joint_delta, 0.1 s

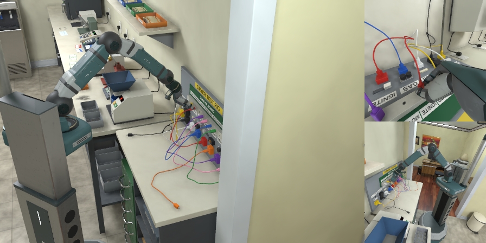R joints 26 43 92 10 -107, 644 -329 1061, 29 -79 -55, 49 61 -62, 3, tips 21 37 123, 16 64 127, 7 45 63. Torso joints 769. Base. Camera -945 -1195 2007, 75 44 -50, 50 -86 0

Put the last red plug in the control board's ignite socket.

R498488525488510507t496493501i499502499m500500504 B500500500
